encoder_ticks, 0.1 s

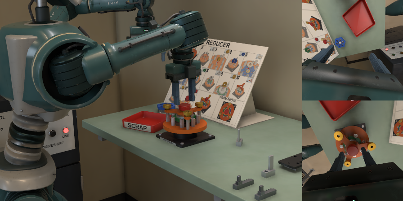R joints 105 3 -105 79 -73 79 -33, 462 49 132, 1 0 -100, 97 26 1, 52. L joints 128 60 -117 102 -71 92 -67, 439 319 223, 0 0 -100, -97 26 0, 110. Torso joints 390. Base. Camera -191 -1375 554, 34 90 -26, 93 -36 -4
3242,2085,849,2950,1218,2943,1676,52,3501,2729,713,3208,1237,3096,1285,110,390,0,0,2048

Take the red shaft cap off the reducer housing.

3224,2083,838,2952,1202,2926,1680,52,3501,2729,713,3208,1237,3096,1285,110,390,0,0,2048
